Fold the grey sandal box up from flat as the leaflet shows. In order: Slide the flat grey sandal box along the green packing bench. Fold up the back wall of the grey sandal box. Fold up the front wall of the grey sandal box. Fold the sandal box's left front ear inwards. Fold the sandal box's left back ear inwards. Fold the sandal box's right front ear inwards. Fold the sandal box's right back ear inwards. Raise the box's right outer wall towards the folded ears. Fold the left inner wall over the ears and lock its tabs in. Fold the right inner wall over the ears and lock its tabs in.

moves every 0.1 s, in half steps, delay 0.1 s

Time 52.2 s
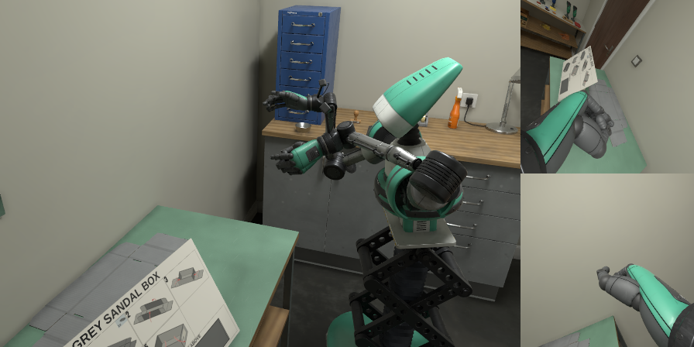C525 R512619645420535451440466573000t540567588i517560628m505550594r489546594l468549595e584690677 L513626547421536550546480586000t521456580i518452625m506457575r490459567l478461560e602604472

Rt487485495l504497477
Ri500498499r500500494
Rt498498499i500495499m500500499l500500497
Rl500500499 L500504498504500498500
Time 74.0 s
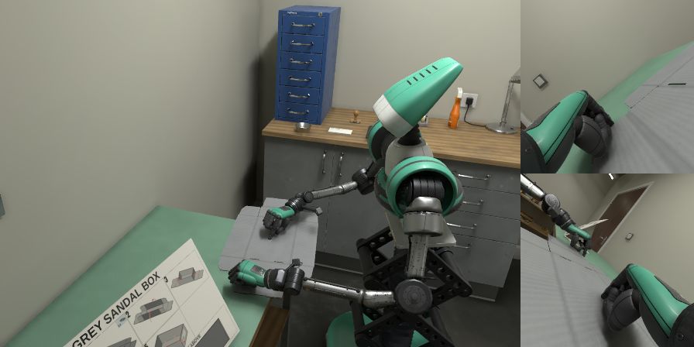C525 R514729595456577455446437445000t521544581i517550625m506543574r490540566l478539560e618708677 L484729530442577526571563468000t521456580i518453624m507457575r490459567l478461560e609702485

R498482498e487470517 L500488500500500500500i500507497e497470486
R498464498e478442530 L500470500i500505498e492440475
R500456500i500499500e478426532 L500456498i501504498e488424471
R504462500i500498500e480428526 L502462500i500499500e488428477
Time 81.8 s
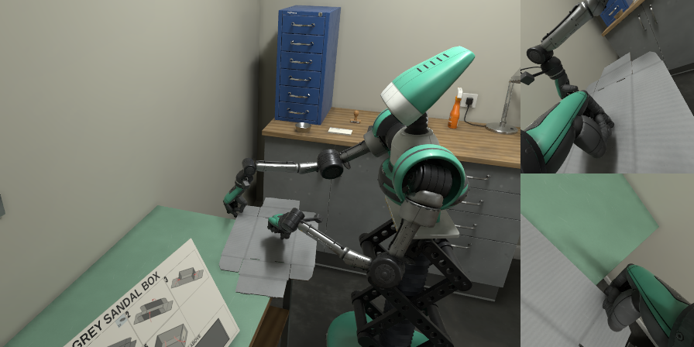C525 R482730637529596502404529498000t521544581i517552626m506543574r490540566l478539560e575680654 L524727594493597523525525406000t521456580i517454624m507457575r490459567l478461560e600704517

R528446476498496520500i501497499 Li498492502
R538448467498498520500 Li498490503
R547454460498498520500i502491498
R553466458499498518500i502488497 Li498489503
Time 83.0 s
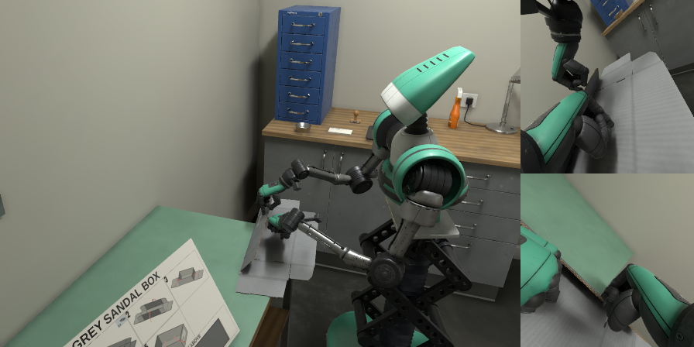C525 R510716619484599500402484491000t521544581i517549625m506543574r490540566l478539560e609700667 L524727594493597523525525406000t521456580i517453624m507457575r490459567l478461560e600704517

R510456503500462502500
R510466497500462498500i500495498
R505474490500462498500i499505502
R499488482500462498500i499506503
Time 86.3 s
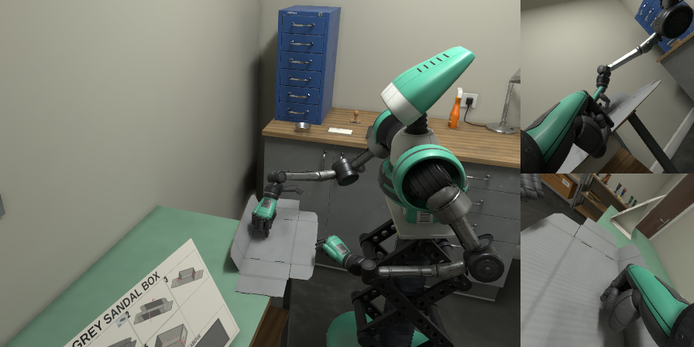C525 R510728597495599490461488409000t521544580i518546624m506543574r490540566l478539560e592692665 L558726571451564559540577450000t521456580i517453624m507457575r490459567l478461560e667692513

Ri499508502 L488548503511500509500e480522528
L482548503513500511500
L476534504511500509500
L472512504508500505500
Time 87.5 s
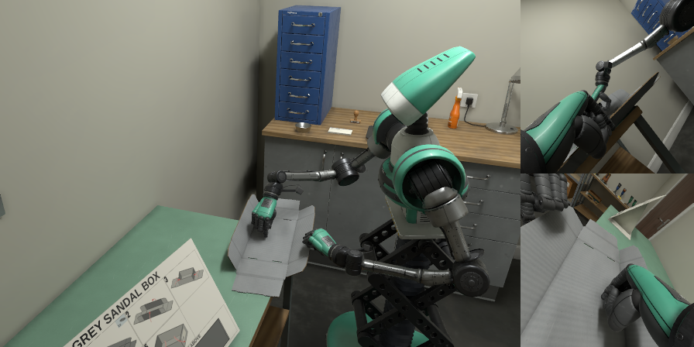C525 R509728597494599490461488409000t521544581i517551625m506543574r490540566l478539560e592692665 L546719575459573555543569441000t521456580i519461621m507457575r490459566l478461560e647697497

Ri499503501 L432466525470498478500i497485505
Ri499505501 L424480526470496478500
Ri499504501 L420492526472496480500i498490503
R504530504504500496500 L423508522481498485500
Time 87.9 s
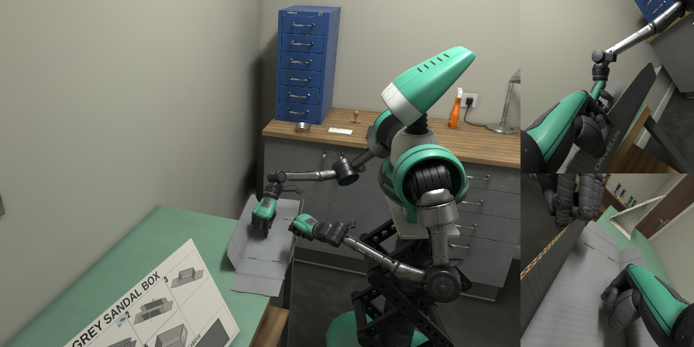C525 R509728597494599489461488409000t521544581i517551625m506543574r490540566l478539560e592692665 L534714579471587539552549430000t521456580i518455624m507457575r490459566l478461560e627705505

L425522518487500491500
Ri499502501 L462514501494502496500i498488503
L516490473498506500500i498489503e512492477
Ri500502501 L554482448500510500500i499492502
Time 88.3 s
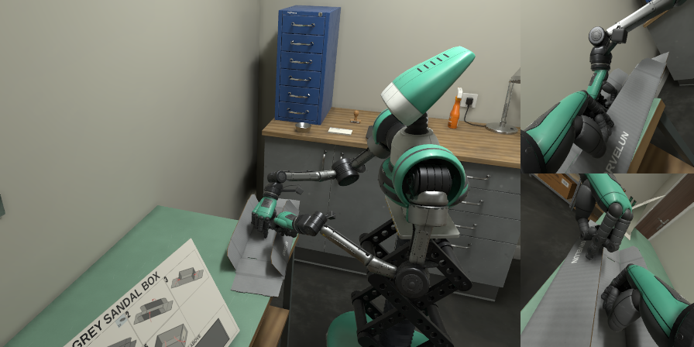C525 R509728597494599489461488409000t521544581i517550625m506543574r490540566l478539560e592692665 L525716581476592532554540426000t521456580i517449625m507457575r490459566l478461560e618705506

R506528504i500501500 L561490435500512500500
L553506430500512500500i499496501
L544516424500512500500e560466443
Ri500499500 L531522415504510502500i500501500e559466453
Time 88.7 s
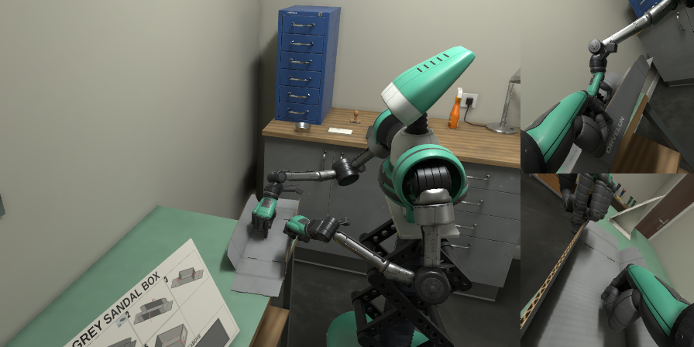C525 R509728597494599489461488409000t521544581i517550625m506543574r490540566l478539560e592692665 L537715567479592534547540422000t521456580i516444627m507457575r490459566l478461560e630699493

L515522409508506503500i501505499e551470466
Ri500499500 L498524402510502505500i501507498e538478479
L486524399513502507500i501506498e525488492
Ri500498499 L486518423510500505500e512496499
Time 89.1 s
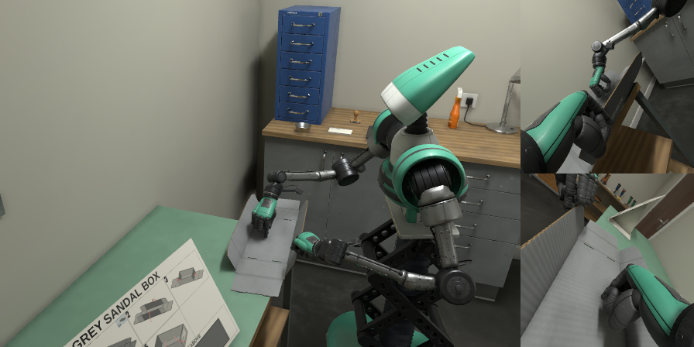C525 R509728597494599489461488409000t521544581i517550625m506543574r490540566l478539560e592692665 L540719548477588540543547423000t521456580i517450625m507457575r490459566l478461560e639694489

L491508465506500502500e504500500
L498504494i500502500
hold
Ri501496499 Li500501500
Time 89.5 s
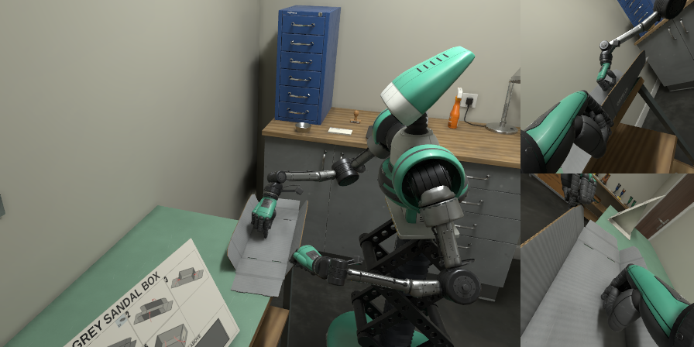C525 R509728597494599489461488409000t521544581i517550625m506543574r490540566l478539560e592692665 L538721540475586544542551425000t521456580i517452624m507457575r490459566l478461560e640694489

Li500499500
Ri501494498
Ri500497499 L498502500
hold
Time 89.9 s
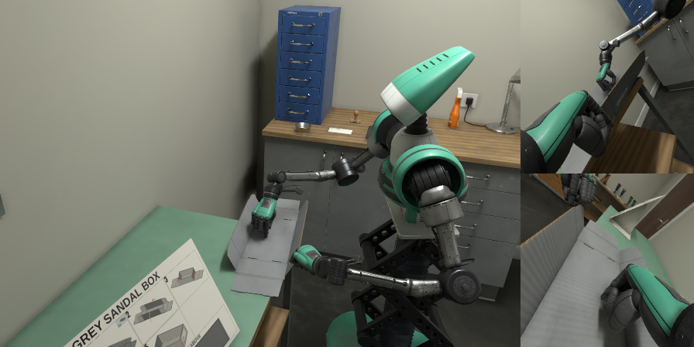C525 R509728597494599489461488409000t521544581i517549625m506543574r490540566l478539560e592692665 L538721540475586544542550425000t521456580i518454624m507457575r490459566l478461560e640694489

Li500498501
hold
Ri501497499
Ri501496499 L492500503
L472494506498502500500
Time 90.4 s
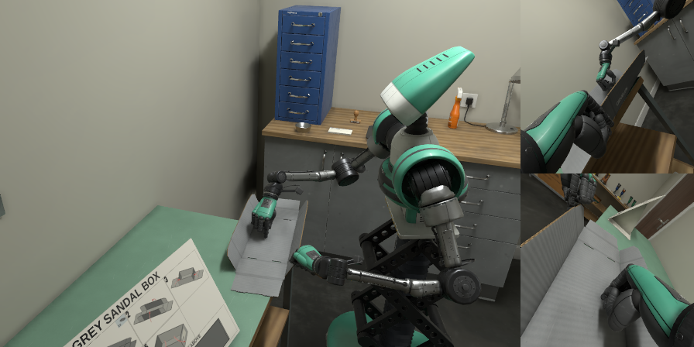C525 R509728597494599489461488409000t521544581i517549625m506543574r490540566l478539560e592692665 L538721540475586544542550425000t521456580i518452625m507457575r490459566l478461560e639694489

L453486510496504498500
L445482512496504496500
Ri500497499 L445480516494504496500
L448480522494504496500i499499500
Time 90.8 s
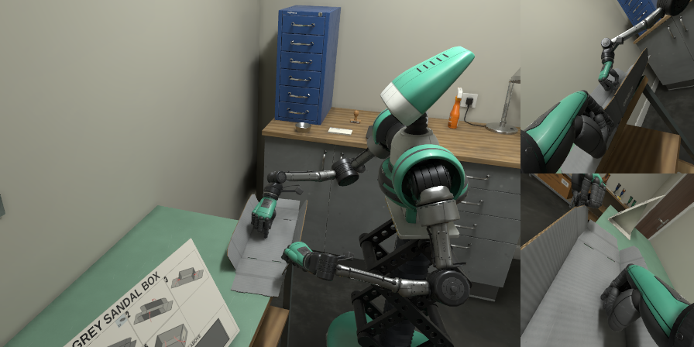C525 R509728597494599489461488409000t521544580i517548625m506543574r490540566l478539560e592692665 L529718542478588542541548422000t521456580i518453624m507457575r490459566l478461560e626695487

L452480530492502497500
L461484539492502497500
L472484546492502497500i499498501
L484486551492504497500i499497501
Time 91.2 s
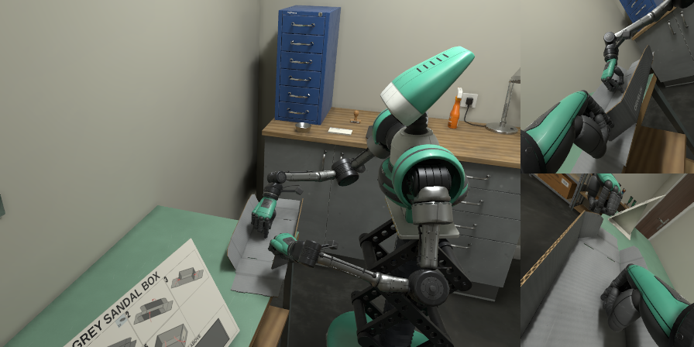C525 R509728597494599489461488409000t521544580i517548625m506543574r490540566l478539560e592692665 L521714549481591538540542419000t521456580i518455624m507457575r490459566l478461560e614695487

L496486554492504497500
Ri500498499 L512488553494502496500i499496501
L524492550494502496500
Ri500499500 L532498546492502497500i499498501
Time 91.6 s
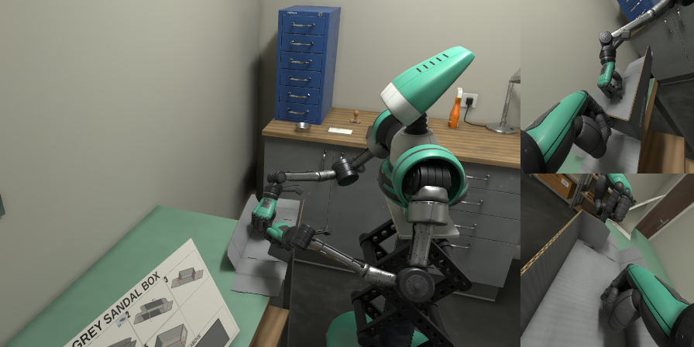C525 R509728597494599489461488409000t521544580i517548624m506543574r490540566l478539560e592692664 L521712560484593533539537416000t521456580i517453624m507457575r490459566l478461560e609695489

L537502541492502497500i499498501
L545508537496502496500
Ri500498499 L540508523498502498500i500499500
L511484489502500502500
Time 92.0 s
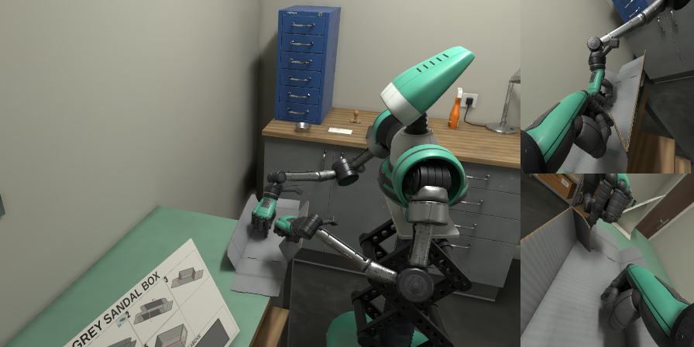C525 R509728597494599489461488409000t521544581i517549625m506543574r490540566l478539560e592692665 L530712568487595529538532413000t521456580i517451625m507457575r490459566l478461560e612696489

L482456455506498502500
Ri500497499 L473446440506496502500i499497501
L470452444504496502500i499497501
L445468460500494500500i500499501
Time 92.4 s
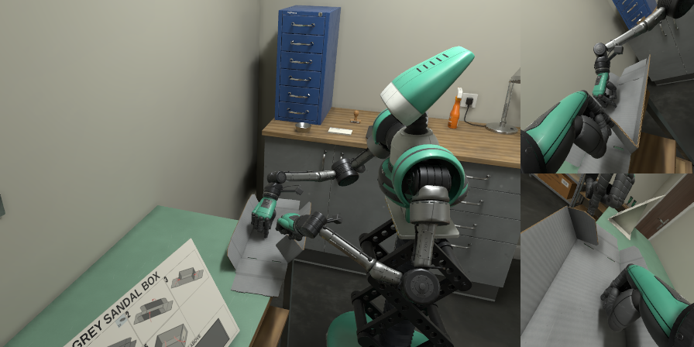C525 R509728597494599489461488409000t521544580i517548624m506543574r490540566l478539560e592692664 L527704559484594532540535415000t521456580i517452625m507457575r490459566l478461560e611692484

L416484476494490496500
Ri500498499 L395496486490490495500
L385500491487488493500
L381502493487488493500i500501500
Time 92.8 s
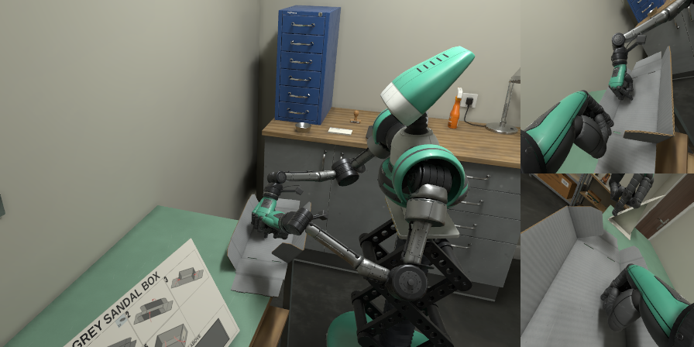C525 R509728597494599489461488409000t521544580i517548624m506543574r490540566l478539560e592692665 L510701554485595527545531416000t521456580i517452624m507457575r490459566l478461560e594689488

L381502497485486493500
L380504499483484491500i500501500
L382508501483482489500
L390514503483484491500
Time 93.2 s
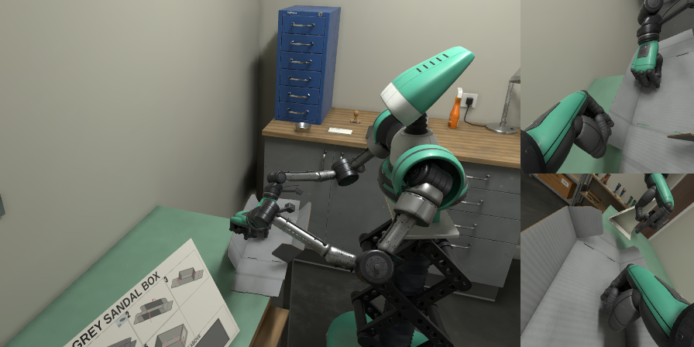C525 R509728597494599489461488409000t521544580i517547624m506543574r490540566l478539560e592692664 L485701553490598516556518419000t521456580i517453624m507457575r490459566l478461560e574681499

L404526504485486493500
L434548503490490495500
Ri500499499 L468566502492494499500
Ri500500499 L504566502
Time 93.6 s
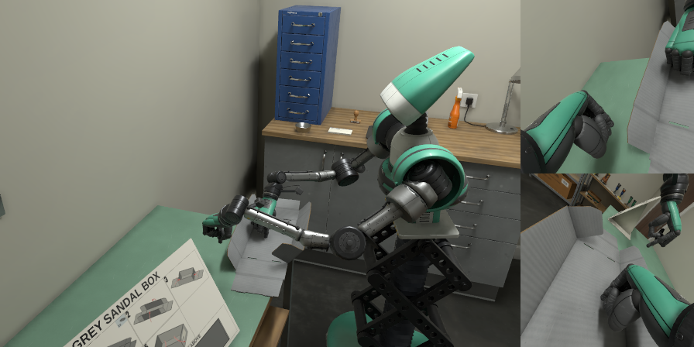C525 R509728597494599489461488409000t521544580i517547624m506543574r490540566l478539560e592692664 L469708553496600507563508423000t521456580i517453624m507457575r490459566l478461560e564674510

L528552500
L548530496
L556512496502500500500
L560498499502500500500
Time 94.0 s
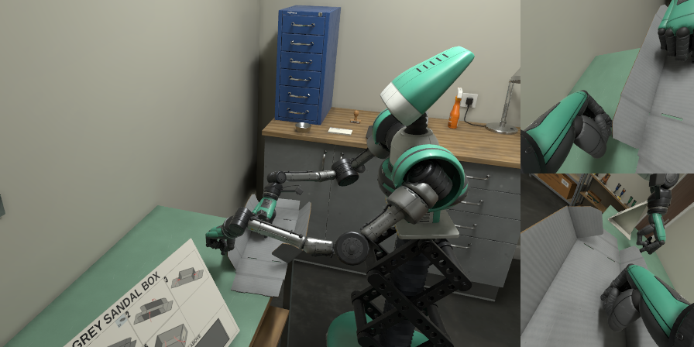C525 R509728597494599489461488409000t521544580i517548624m506543574r490540566l478539560e592692664 L476717552494600505563508423000t521456580i517452624m507457575r490459566l478461560e572682504

Ri500501500 L560492503504500502500
L559488513
Ri500502500 L554488526504500502500
Ri500503500 L543488539504500502500i500499500
